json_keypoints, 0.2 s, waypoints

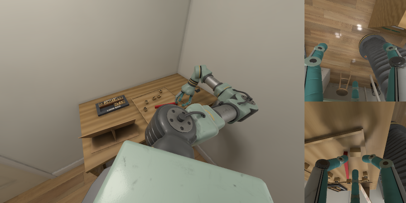R -3 -649 904, 30 20 -93, -9 98 18, 41, tips 0 -29 147, 25 14 147, -25 14 147. L 423 160 1088, 0 0 -100, 0 -100 0, 142, tips 0 82 147, 71 -41 147, -71 -41 147. Base. Head -74 43. Camera 45 -82 1411, 20 -70 -68, -96 -27 0
{"right": {"points": [-38.8, -672.9, 1016.5, -0.1, -679.0, 899.0, -5.6, -619.4, 909.9], "thumb": [0.0, -28.7, 146.7], "index": [24.6, 14.0, 146.5], "middle": [-24.5, 14.2, 146.6]}, "left": {"points": [423.0, 160.2, 1208.5, 422.8, 79.3, 1088.3, 422.7, 241.4, 1088.6], "thumb": [0.0, 82.0, 146.6], "index": [71.1, -41.1, 146.5], "middle": [-71.1, -41.0, 146.5]}, "base": [0.0, 0.0, 0.000], "head": [-1.292, 0.751]}

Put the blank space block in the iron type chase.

{"right": {"points": [-37.6, -672.1, 1006.1, 1.0, -677.8, 888.6, -5.0, -618.2, 899.5], "thumb": [0.0, -28.8, 146.7], "index": [24.7, 14.2, 146.5], "middle": [-24.6, 14.4, 146.5]}, "left": {"points": [423.0, 160.4, 1208.5, 422.9, 79.4, 1088.4, 422.8, 241.5, 1088.5]}, "base": [0.1, 0.1, 0.000]}
